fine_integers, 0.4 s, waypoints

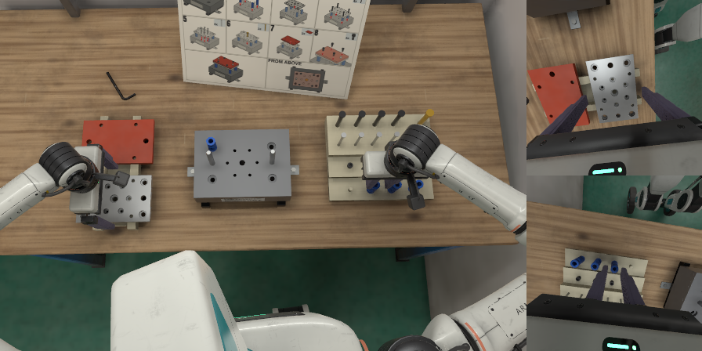R 389 -337 88, 0 0 -100, 10 100 0, 30. L 434 269 65, 0 0 -100, -100 10 0, 128. Base. Camera 178 -46 1104, 25 -3 -97, -12 -99 1
38858,-33675,8811,-1511,-31360,-11,3027,43364,26893,6508,21124,-23238,-83,12800,0,0,0

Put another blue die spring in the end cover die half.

38938,-33602,5656,-1529,-31367,20,3027,43364,26882,6511,21123,-23242,-88,12800,-5,-1,-1
